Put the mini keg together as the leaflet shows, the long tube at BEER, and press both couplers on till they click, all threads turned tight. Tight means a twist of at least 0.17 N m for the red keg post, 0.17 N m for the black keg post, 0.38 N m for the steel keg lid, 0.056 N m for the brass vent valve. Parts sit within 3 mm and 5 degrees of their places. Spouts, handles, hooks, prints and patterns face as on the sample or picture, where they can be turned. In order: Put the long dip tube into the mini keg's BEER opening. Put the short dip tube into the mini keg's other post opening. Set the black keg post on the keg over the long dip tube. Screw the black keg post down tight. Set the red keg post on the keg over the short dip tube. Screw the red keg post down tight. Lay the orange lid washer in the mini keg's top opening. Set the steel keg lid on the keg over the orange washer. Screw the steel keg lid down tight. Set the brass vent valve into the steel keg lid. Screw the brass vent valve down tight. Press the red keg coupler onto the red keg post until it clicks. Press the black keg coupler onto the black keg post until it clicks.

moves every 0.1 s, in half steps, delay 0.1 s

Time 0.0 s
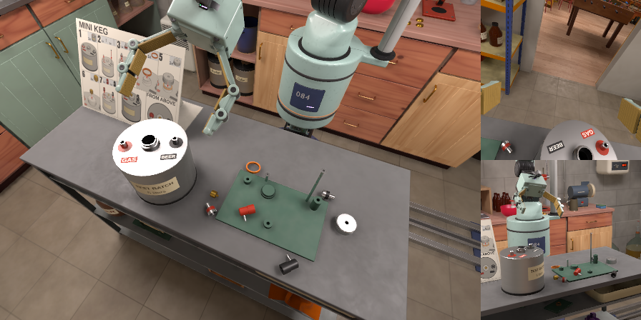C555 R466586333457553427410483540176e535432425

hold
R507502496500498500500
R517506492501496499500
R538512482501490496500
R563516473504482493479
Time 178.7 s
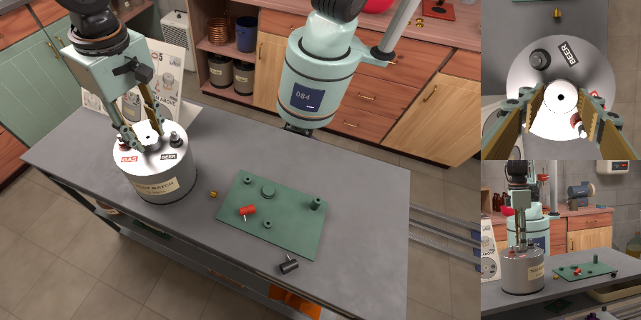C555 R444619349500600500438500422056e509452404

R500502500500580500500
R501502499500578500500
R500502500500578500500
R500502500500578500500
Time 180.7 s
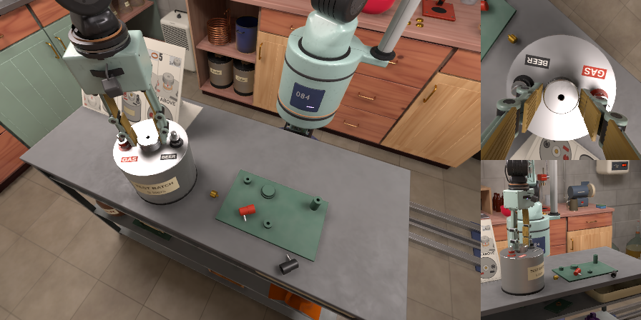C555 R445619349500600500402500478062e509452404

R500500500500420500500
R500500500500420500500
R500500500500418500500
R500500500500418500500
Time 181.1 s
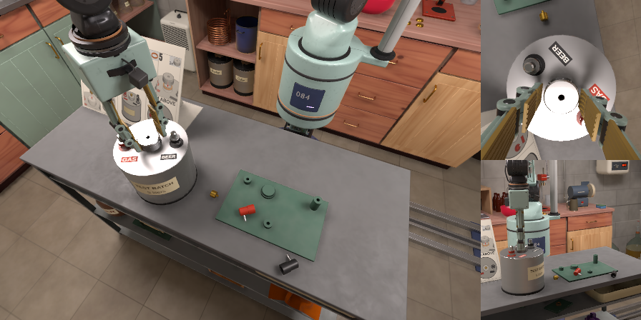C555 R445619349500600500440500420062e509452404

R500500500500418500500
R500500500500420500500
R500502500500420500500
R500500500500418500500
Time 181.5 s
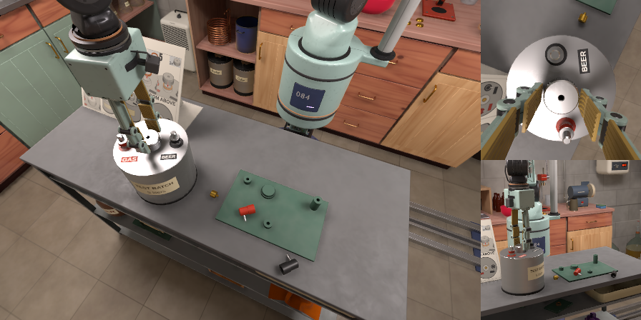C555 R445619349500600500490500400062e509452404

R500500500500418500500
R500500500500420500500
R500500500500420500500
R500500500500424500500
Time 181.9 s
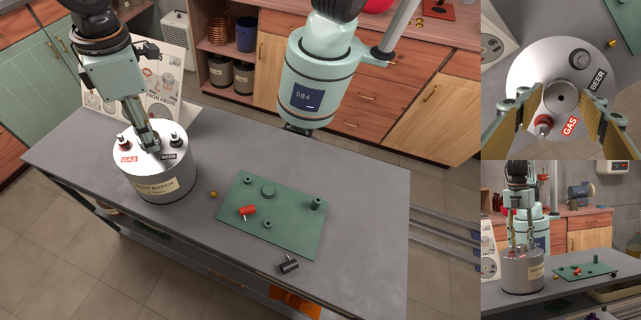C555 R445619349500600500557500418062e509452404

R500500500500452500500
hold
hold
R500500500500502500490
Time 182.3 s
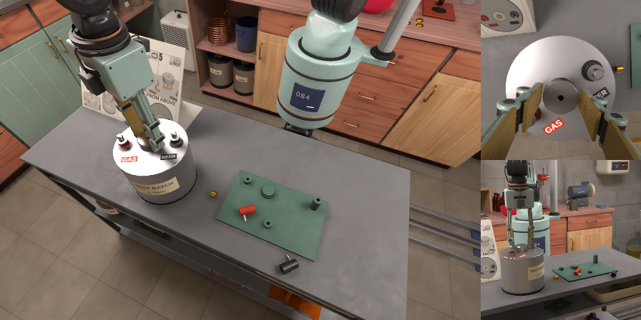C555 R445619349500600500578500438062e509452404

hold
hold
hold
hold
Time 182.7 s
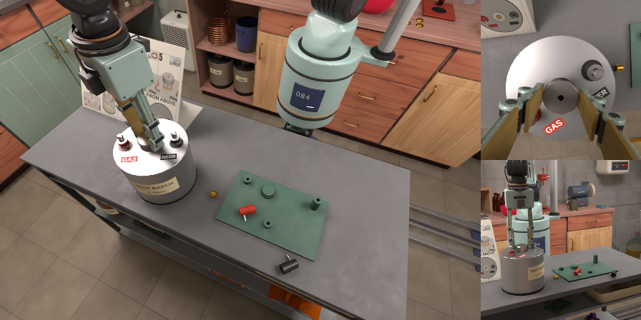C555 R445619349500600500578500437056e509452404

hold
R500500500500500500495
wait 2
R500500500500534500500
R500500500500570500500
R500500500500582500500
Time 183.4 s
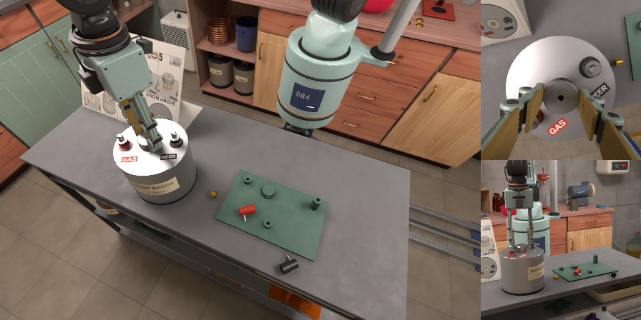C555 R445619349500600500559500419056e509452404

R500500500500582500500
R500500500500582500506
R500500500500584500504
R500500500500586500500
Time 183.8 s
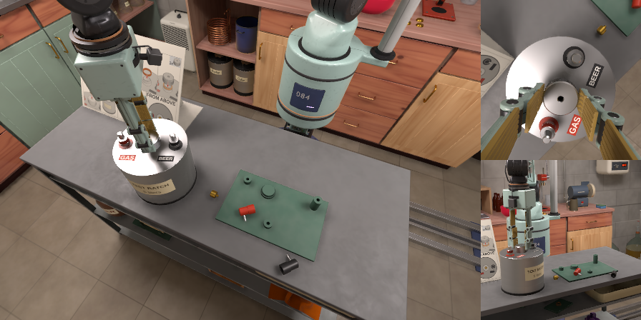C555 R445619349500600500502500400056e509452404

R500500500500586500500
R500500500499584499506
R500500500499584499504
R499500499500584500500
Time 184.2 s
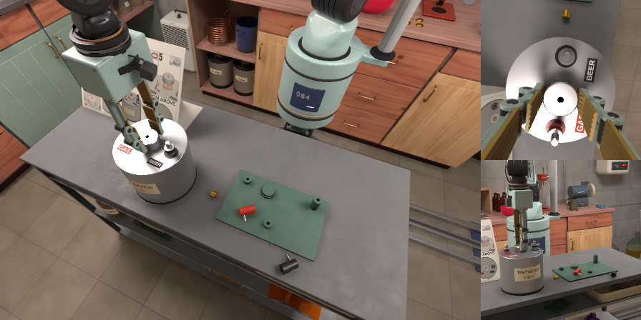C555 R445619349500600500443500418056e509452404

R500500500500584500500
R500500500500584500500
R500500500499584499500
R500500500497584500500
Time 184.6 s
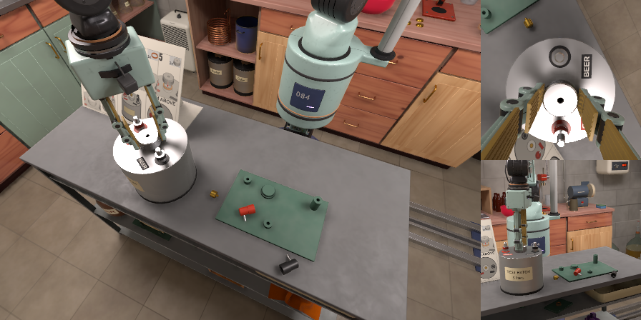C555 R445619348500600500406500467056e509452403

R500500500500584500500
R500500500500574500500
R500500500500542500500
R501500501500514500500
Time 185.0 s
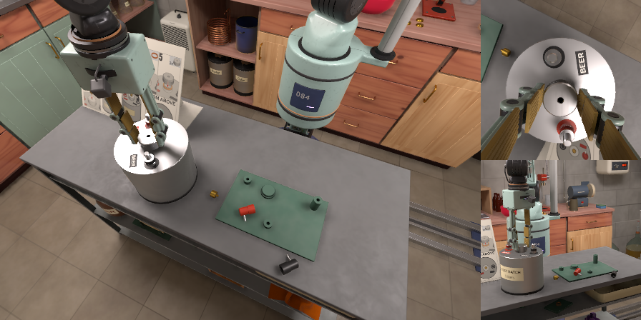C555 R445619349500600500401500515056e509452404

hold
R500500500500502500490
hold
hold
hold
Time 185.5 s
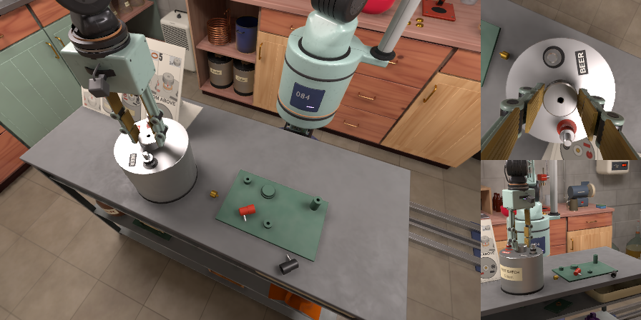C555 R445619349500600500401500515056e509452404

hold
hold
R500504500500516500500
R500506500500530500500
R500506500500538500500
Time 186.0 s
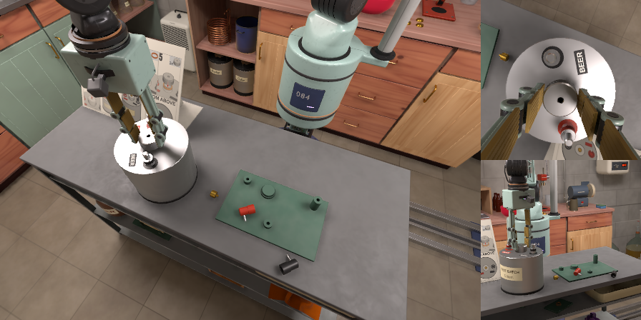C555 R444619349500600500403500523056e509452404

R500506500500538500500
R500506500500524500500
hold
hold
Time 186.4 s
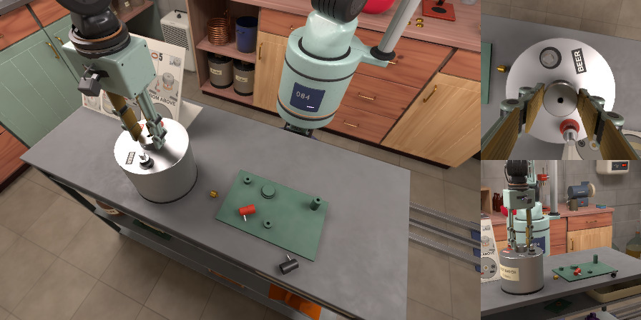C555 R444619349500600500407500538056e509452404

R500500500500500500500
hold
hold
hold
R500500500500500500510
R500500500500500500509
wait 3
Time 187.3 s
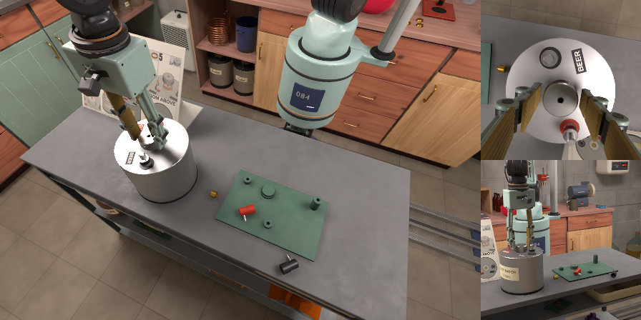C555 R444619349500600500407500538065e509452404

hold
R501500504500504500500
R503500509500506500460
R501500507500504500460
R500500503500500500460
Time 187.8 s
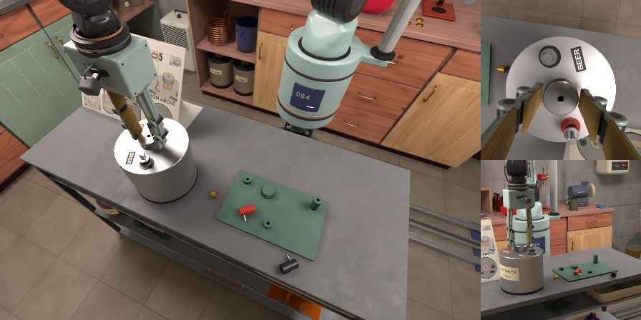C555 R445619349500600500408500540056e509452404

R501500501501500499490
R501500501501500499490
R500496503500500500490
R500490503
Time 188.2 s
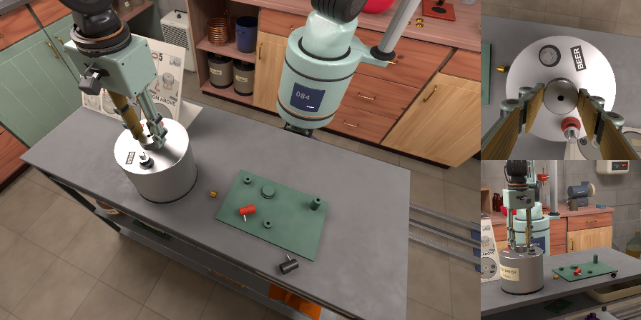C555 R445619349500600500408500540056e509452404

hold
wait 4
R500488500
R500486500
R500484500500494500500
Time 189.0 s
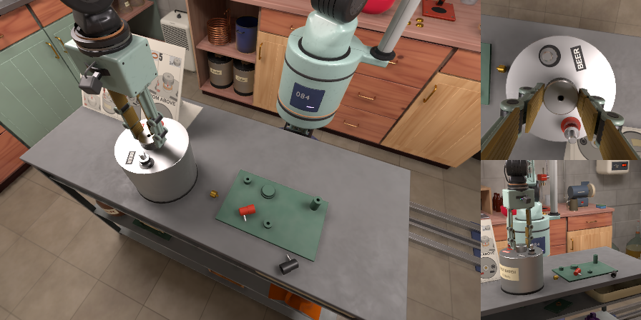C555 R445619350500600500408500540056e509451404

R500484500500488500500
R500486500500478500500
R500488500500468500500
R500486500501456501500
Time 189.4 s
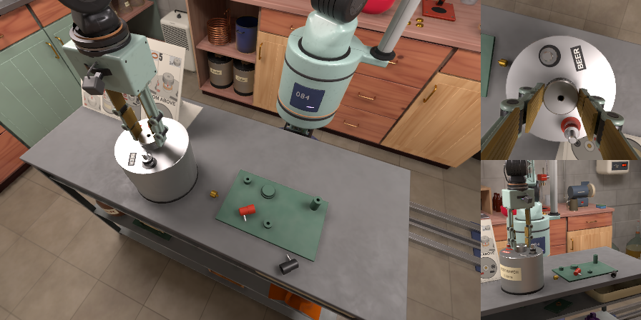C555 R445619350500600500403500524056e509451404

R500486500500446500500
R500486500500436500500
R500486503500430500500
R501486501500426500500
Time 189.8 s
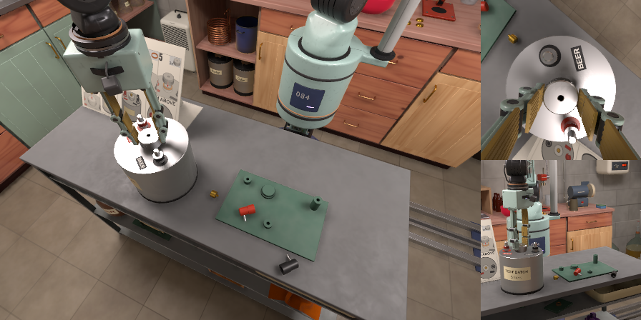C555 R445619350500600500404500473056e509452404

R501488501500424500500
R500488500500426500500
R500486500500428500500
R501488501500432500500
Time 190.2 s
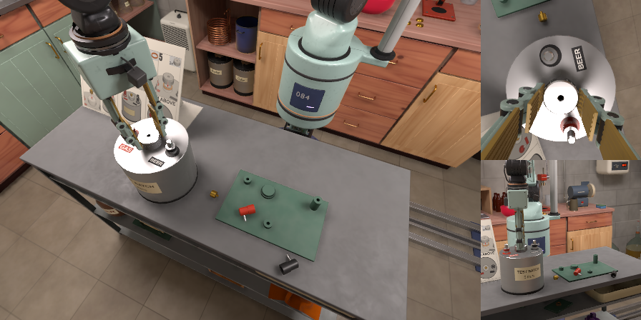C555 R445619350501600500436501423056e509452404

R500488500499442501500
R503488503500454500500
R499490501501464501500
R499490499499476501500
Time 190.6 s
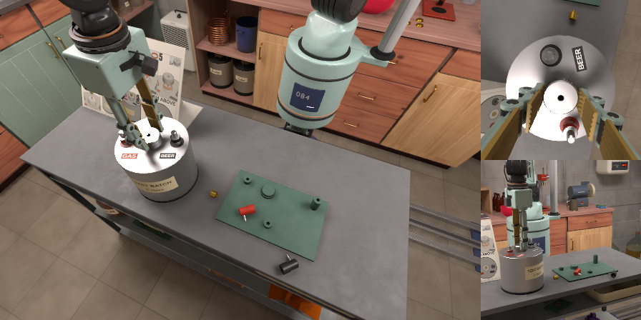C555 R445619350501600501466501406056e509451404

R503490500500486500500
R501494501501494499500
R501496501
R501500501
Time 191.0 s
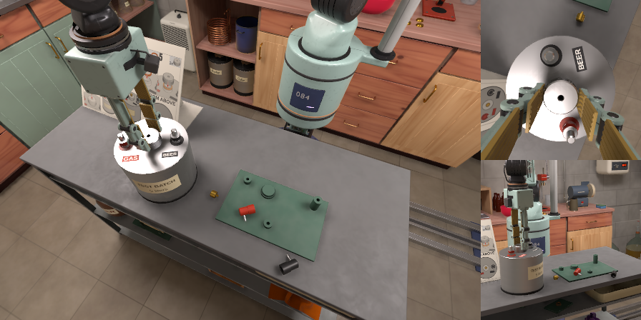C555 R445619350500600500476500403056e509451404

R500502500
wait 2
R500506500500504500500
R500510500500508500500
R500510500500514500500
R501510499500520500500
R503510500500518500500
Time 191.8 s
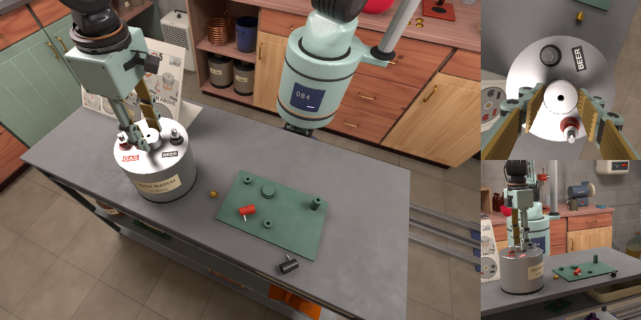C555 R445619350500600500473500404056e509452404

hold
hold
R500500500500500500500
hold
hold
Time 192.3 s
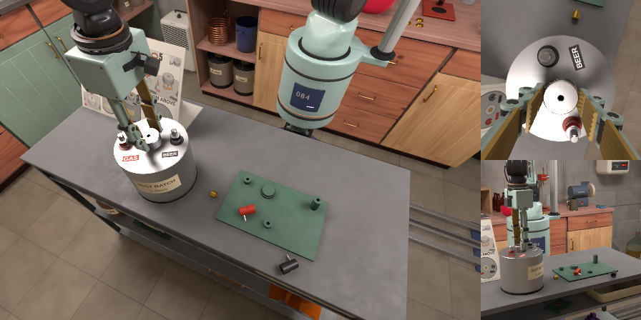C555 R445619350500600500469500405056e509451404

hold
R500500500500500500510
R500500500500500500508
hold
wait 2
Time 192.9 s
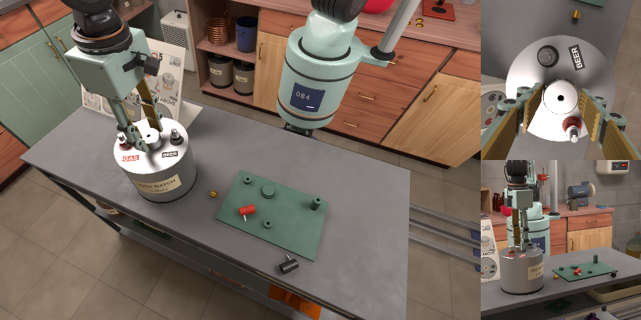C555 R445619350500600500469500405064e509451404

hold
R500492500500504500500
R503480500
R504452499497504503500
R511428495493502507500
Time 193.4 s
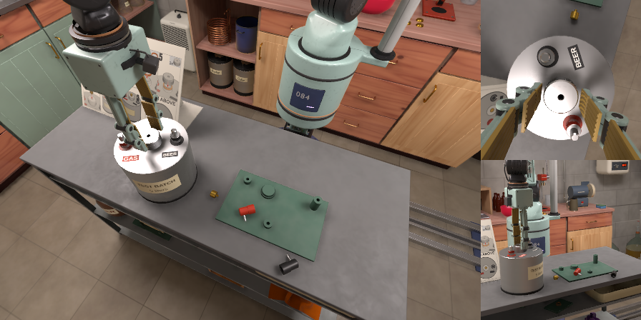C555 R445617350500600500467500406064e510451405

R536424485490500510500
R560438473491498508496
R581462463494496506500
R588484459496496504493
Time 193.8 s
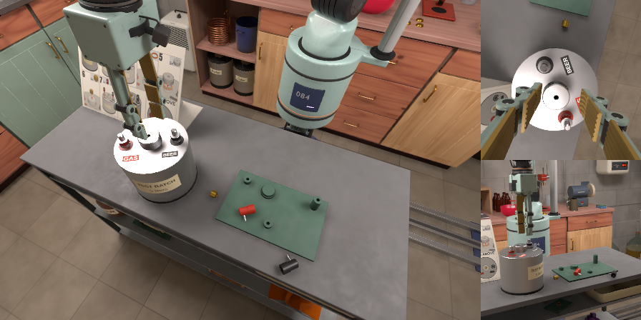C555 R454601345492599493467491406060e527439413

R591508459496496501500
R587528463497498497496
R573552469500500494500
R560572473502502493497
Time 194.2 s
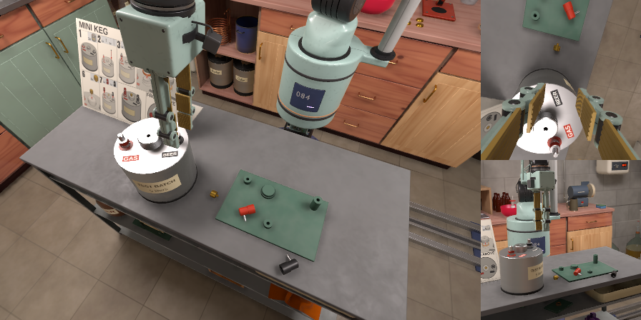C555 R471603338490599491469488406052e535437410

R543590481503504492500
R530598488503506492500
R517602492503508492500
R510600496503510492500
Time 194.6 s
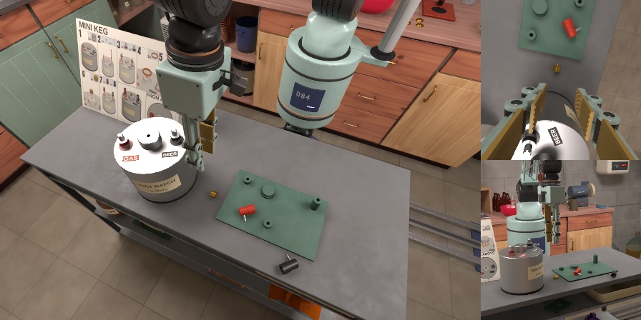C555 R482624333494600494465493407049e529447394

R504594499504508493500
R500586500504506496500
R500570500503506497500
R501552501503504497500
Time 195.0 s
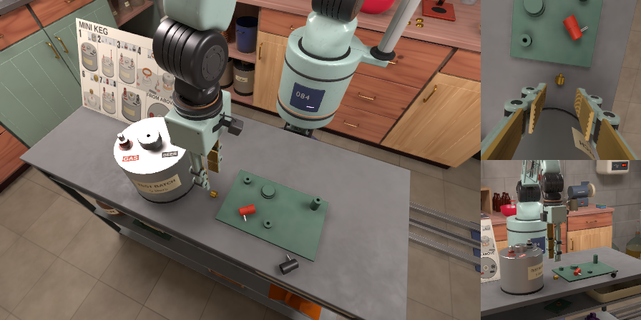C555 R483642333498600498460498409049e521457384

R501534501
R500520500
R501510501500500500500
R500504500
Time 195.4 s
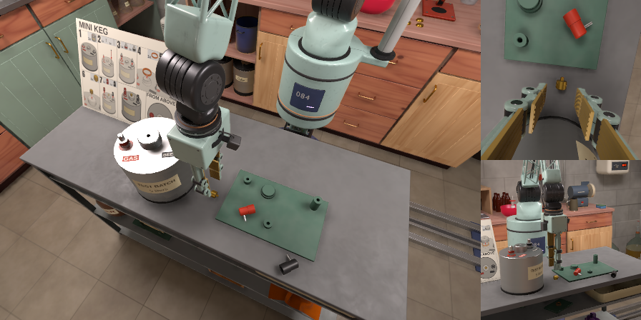C555 R483650333500600500458500409049e517462379

hold
hold
R500508500
R500518500
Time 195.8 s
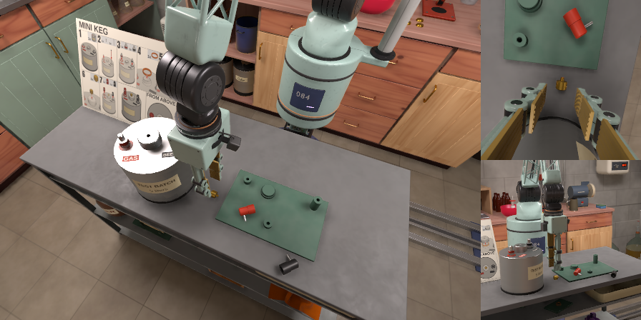C555 R483651333500600500458500409049e517463378

R500534500
R503544500
R501546499
R500538500
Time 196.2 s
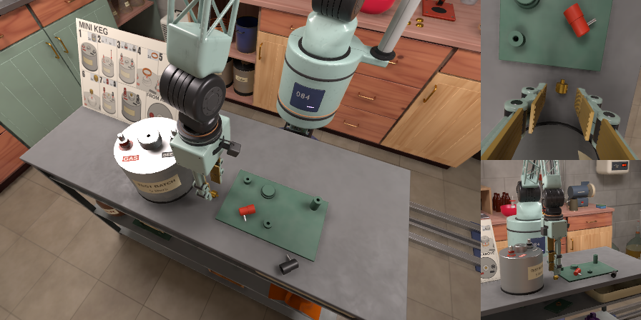C555 R483659333500600500458500409049e514469373

R500526500
R500516500
R500508500
hold
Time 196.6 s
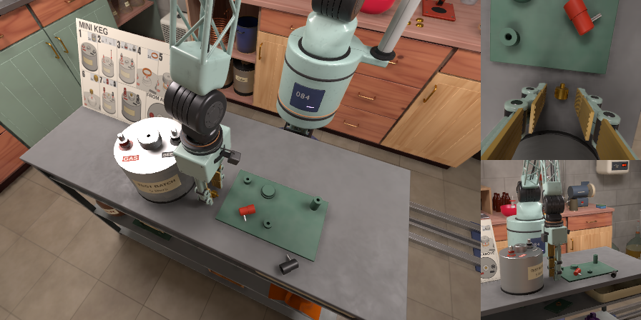C555 R483664333500600500458500409049e512472371

R500502500
hold
R500502500500502500500
hold
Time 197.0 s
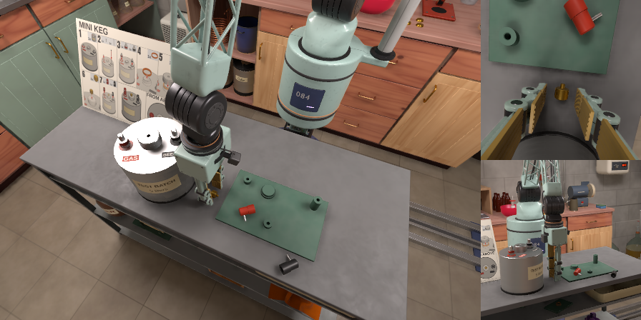C555 R483665333500600500457500410049e512472371

hold
R500500500500500500463
hold
hold
hold
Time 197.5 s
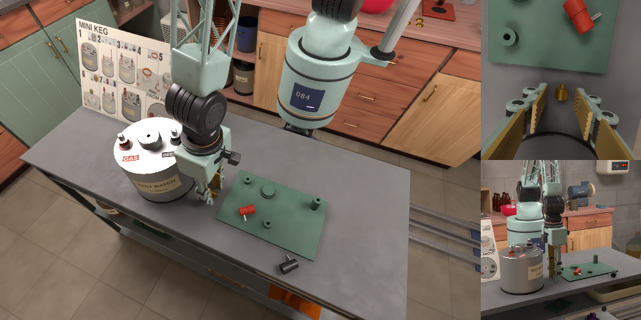C555 R483665333500600500457500410040e512472371

hold
hold
R500496500
R500486500499500501500
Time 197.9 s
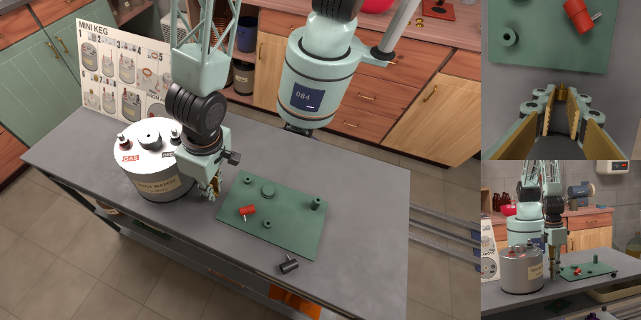C555 R483665333500600500457500410020e512472371

R500470500
R500442500504500501500
R500418500511500503500
R500406500521502507500
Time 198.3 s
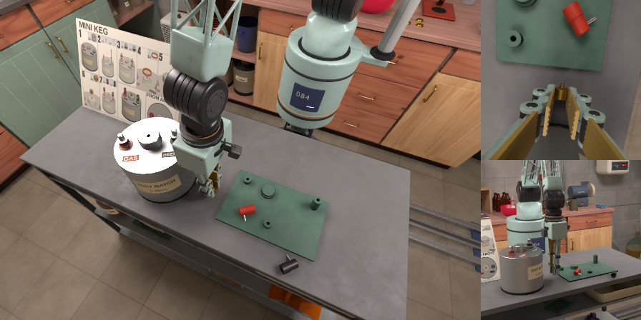C555 R483653333498600502457501410020e517464376

R497404503531504512500
R493412504535504519500
R490424504536504523500
R489436503534504526500
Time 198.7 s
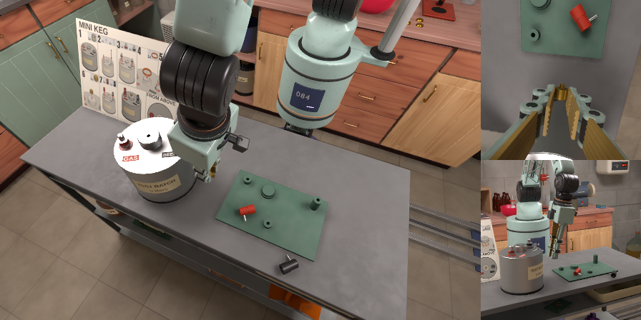C555 R482636334490597520454513412020e527459377

R487444504532504527500
R484450507529504530500
R482454507528504532500
R479458507528504534500
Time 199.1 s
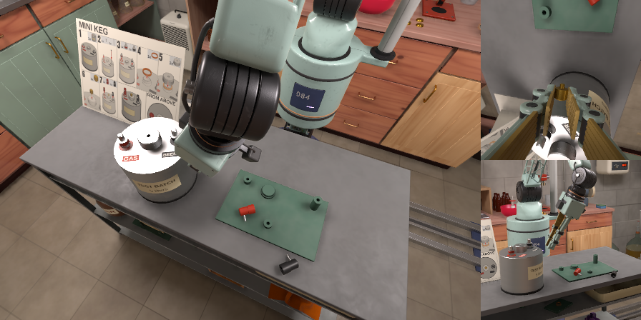C555 R480624335473588540448522418020e535460371

R477460508526504536500
R476466510525504534500
R473468509523504536500
R469474511523504536500
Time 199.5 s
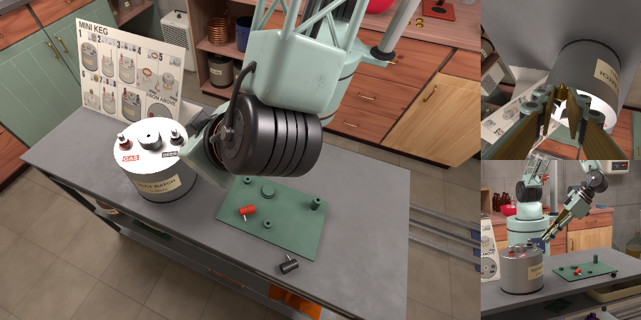C555 R475615337456571555440522423020e540465363

R467478512523504536500
R463482514522504537500
R462486515522502537500
R459492515521502536500
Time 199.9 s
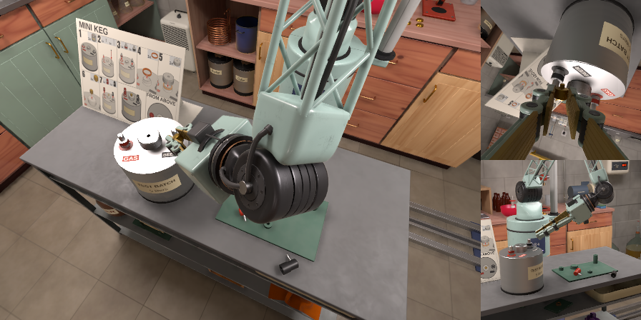C555 R466610340442547567431516429020e540477351

R457494513519502537500
R456496515519500537500
R456498518521500536500
R453504518519500534500
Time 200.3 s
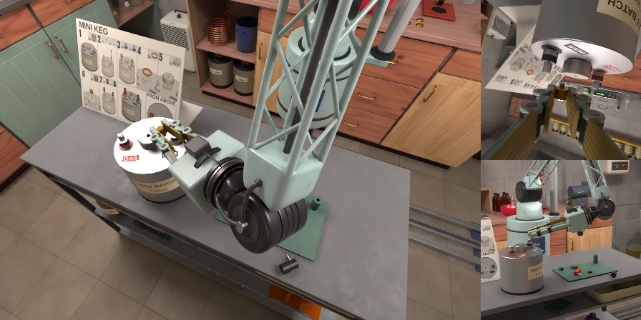C555 R457609343435523572427507432020e535490342

R453508518518498533500
R462516515515498527500
R472524511511498520500
R483524505508498511500
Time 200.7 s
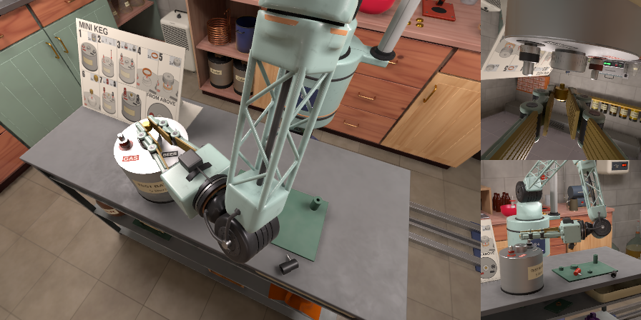C555 R448612346432503574426500432020e527505335

R493520504
R500510500
hold
hold
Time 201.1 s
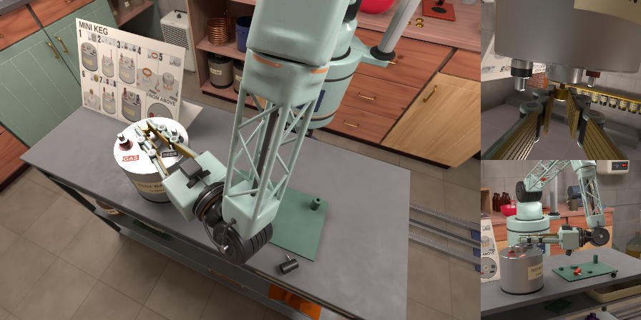C555 R448615346432499573427500432020e526510334

hold
hold
R500502500
R500504500
R500508500
